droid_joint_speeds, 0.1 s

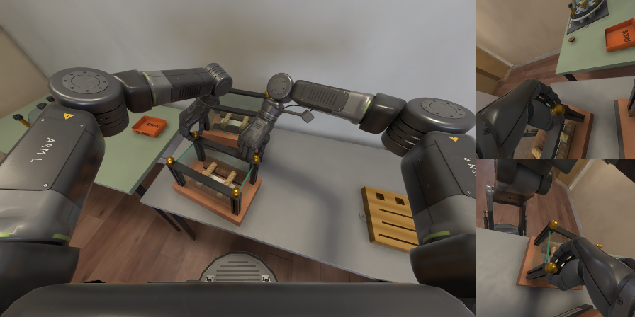R joints 88 28 -93 82 126 -80 -84, 420 -58 217, 0 0 -100, -69 72 0, 21, tips 15 26 125, 21 65 125, 4 59 126, -13 59 122, -28 60 109. L joints 96 10 -110 60 89 -111 154, 537 164 217, 0 0 -100, 31 -95 0, 20, tips 15 -28 125, 21 -63 126, 4 -64 126, -13 -59 122, -27 -60 109. Torso joints 366. Base. Head 0 51. Camera 71 0 651, 62 0 -79, 0 -100 0

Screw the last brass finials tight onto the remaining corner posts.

[-0.01, 0.21, 0.01, 0.28, -0.09, 0.41, 0.58, 0.96, 0.005, 0.035, -0.010, 0.001, -0.018, -0.003, 0.000, 0.000, 0.000, 0.000, 0.000, 0.000, 0.000, 0.000, 0.000, 0.08, 0.15, -0.04, 0.45, -0.24, 0.19, -0.37, 0.96, 0.000, 0.000, 0.000, 0.000, 0.000, 0.000, 0.000, 0.000, 0.000, 0.000, 0.000, 0.000, 0.000, 0.000, 0.000, 0.000, 0.000, 0.000, 0.00, 0.00, 0.00]
